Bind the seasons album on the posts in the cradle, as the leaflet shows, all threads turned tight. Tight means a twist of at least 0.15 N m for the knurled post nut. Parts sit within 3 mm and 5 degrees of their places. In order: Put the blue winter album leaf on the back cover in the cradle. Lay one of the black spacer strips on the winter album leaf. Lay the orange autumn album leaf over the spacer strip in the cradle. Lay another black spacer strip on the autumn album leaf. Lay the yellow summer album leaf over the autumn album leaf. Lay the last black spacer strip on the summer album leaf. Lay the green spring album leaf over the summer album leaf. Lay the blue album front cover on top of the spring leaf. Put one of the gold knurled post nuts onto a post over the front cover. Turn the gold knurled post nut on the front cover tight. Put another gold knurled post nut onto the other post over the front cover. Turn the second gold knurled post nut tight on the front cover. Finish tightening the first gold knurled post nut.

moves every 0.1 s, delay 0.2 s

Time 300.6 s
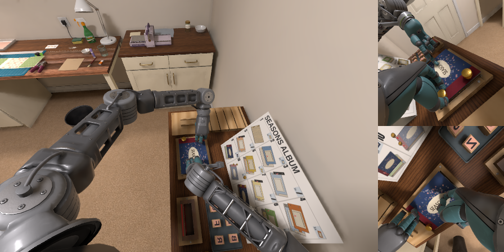C555 R501653318478527594508596474000t533578594i529610621m505540564r490537558e568609216 L510665347500600500516500599015t519467624i524438625m506437625r490460563e442593333 E548555

L500500501501534501500t495477491r500500497
Ri502515493 L500500501501534501500t492478491r500499497e520495497
L500500501500532500500t489479491
L500500501500521500500
Lt486482492m500509496r500499498
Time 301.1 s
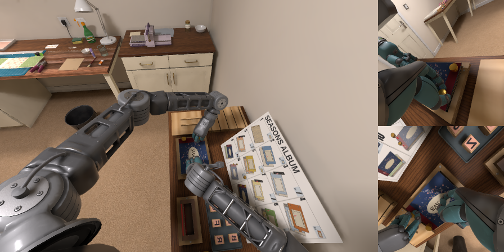C555 R501653318478527594508596474000t533578594i529610621m505540564r490537558e568608216 L510665347500600500567500574011t526465623i524438625m506439624r490459558e452592332 E548555

Lt486483493i498510496m500511495
hold
Lt486483493i498508497m500512495r500499499
Lt494492498i499504499m500506498
Lt501500500i501500500m500501500r500500501
Lt501502500i501498500m500498500r500501501
Ri501514493 Lt500504500i500496500m500496500
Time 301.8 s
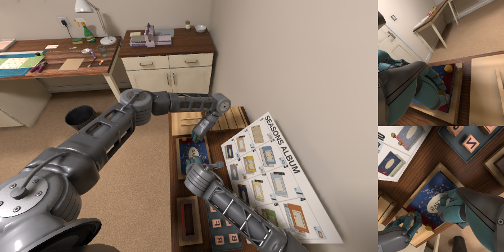C554 R503652321478527594508596474000t533578594i529610621m505540564r490537558e570608218 L512664350499600500573501569012t524465623i523440624m506437625r490457556e455591334 E548555

Ri501514493 Lt496511500i500491500m500491499r500501502
Ri501514493 Lt492513501i500489501m500490500r500501505
Lt493509501i500490500m501494500r500502506
Lt495504501i500496501m501499501r500501506
R500503500 L500497500t497512500i500489500m500491500r500501504
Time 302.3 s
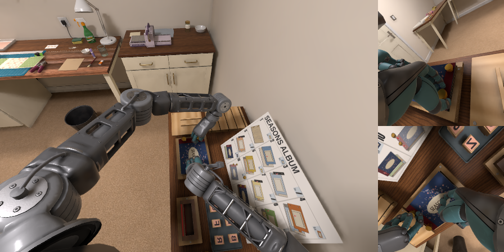C555 R501653318478527594508596474000t533578594i529610621m505540564r490537558e568609216 L510665347500600500573500569036t518477624i524428625m506426625r490459561e453592332 E548555

R500499500 L500492500t498512500i500489500m500489500r500500503
R501494499 L499484500t499511500
R502488496 L498478501500499500500m500496500
R505484490499500500500i501509495 L495475505500496500500t500502500
R509482484497499499500i500499500 L489475511500491500500
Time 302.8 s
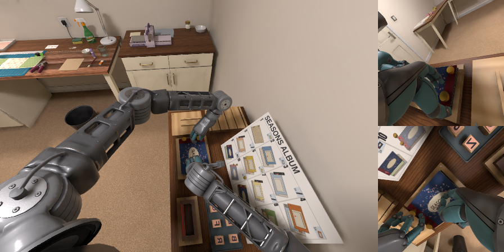C554 R503650320478527594507596474000t533578594i530621616m505540564r490537558e571607218 L512659350500600500572500569059t515490624i524416625m506416625r490460566e454589335 E548555

R514482475495498499500i499491504 L483476517500486500500e480488506
R519483466493498499500i499489505 L479477521499483500500e479487506
R522485460492498499500i499492504 L477478522499481500500
R522486460492498498500i500494503 L476479523499480500500
R519488465493498498500 L475479524499480500500
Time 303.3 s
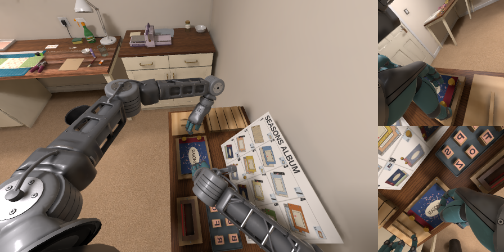C554 R511641306476536590510593466000t533578594i529613619m505540564r490537558e581600211 L504646358500600500554500584060t515491624i524415625m506416625r490460566e444583338 E548555

R515490472494499499500 L475478525499480500500
R510494482496499499500 L476478524500480500500
L477479523500480500500
R501500499499500500500 L479482521499482500500
L483485517499486500500
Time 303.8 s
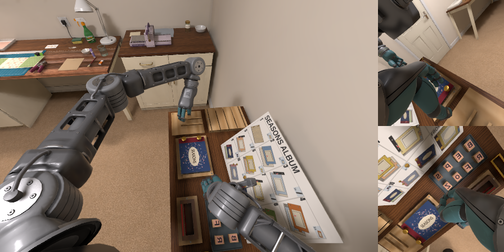C555 R516638292475544587512590458000t533578594i529610621m505540564r490537558e586596200 L490636368501600499521501598060t515491624i524415625m506416625r490460566e431580336 E548555

R500500500 L489491511500491500500
hold
L499500501500499500500
hold
L500500500
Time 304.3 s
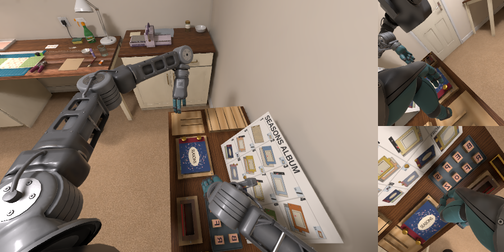C554 R518637294475544586512590458000t533578594i529610621m505540564r490537558e588595203 L486631375501600498507501600060t515491624i524415625m506416625r490460566e430578338 E548555

hold
hold
hold
hold
hold
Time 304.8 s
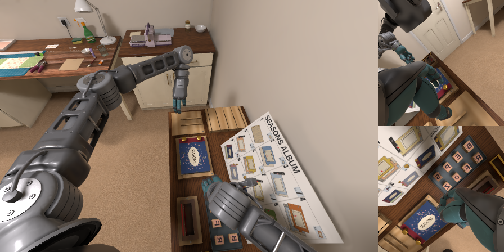C554 R518637294475544586512590458000t533578594i529610621m505540564r490537558e588595203 L486631375501600498507502600060t515491624i524415625m506416625r490460566e430578338 E548555

hold
hold
hold
hold
hold
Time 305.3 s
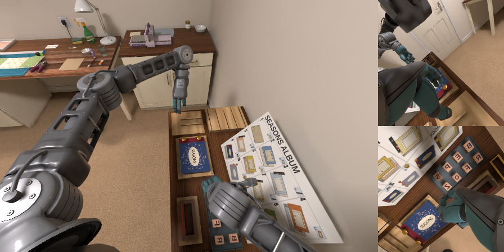C555 R516638292476544586512590458000t533578594i529610621m505540564r490537558e586596201 L485632372501600498507502600060t515491624i524415625m506416625r490460566e428579336 E548555

done
